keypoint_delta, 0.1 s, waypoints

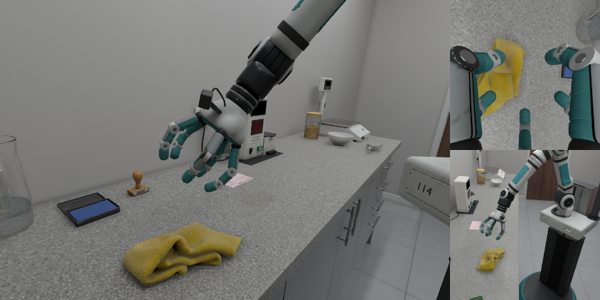R -61 164 450, -57 80 -16, -14 9 99, 91, tips 0 -53 147, 51 -17 146, 31 43 146, -31 43 147, -51 -16 147. Camera 359, 1 27 96, 100 -5 0

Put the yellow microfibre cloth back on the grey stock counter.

R514483508503503502502501502t500500500i500500500m500500500r500500500l500500500
